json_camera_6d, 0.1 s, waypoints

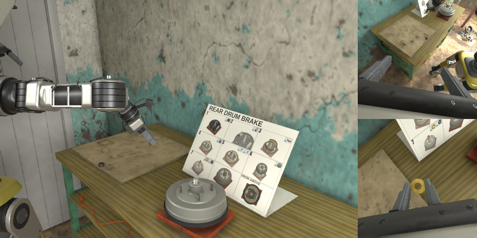R -101 81 1237, 56 73 40, 23 32 -92, 31. L -723 -224 1395, 76 66 2, -33 40 -85, 110. Base. Camera 631, -2 -94 -34
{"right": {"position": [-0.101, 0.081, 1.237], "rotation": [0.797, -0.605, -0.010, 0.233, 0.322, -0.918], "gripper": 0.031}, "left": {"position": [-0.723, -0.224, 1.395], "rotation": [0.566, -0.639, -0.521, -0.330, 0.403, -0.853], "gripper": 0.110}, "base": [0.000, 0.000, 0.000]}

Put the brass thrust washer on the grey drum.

{"right": {"position": [-0.070, 0.087, 1.200], "rotation": [0.816, -0.567, -0.118, 0.095, 0.333, -0.938], "gripper": 0.021}, "left": {"position": [-0.723, -0.224, 1.394], "rotation": [0.566, -0.639, -0.521, -0.330, 0.403, -0.853], "gripper": 0.110}, "base": [0.000, 0.000, 0.000]}
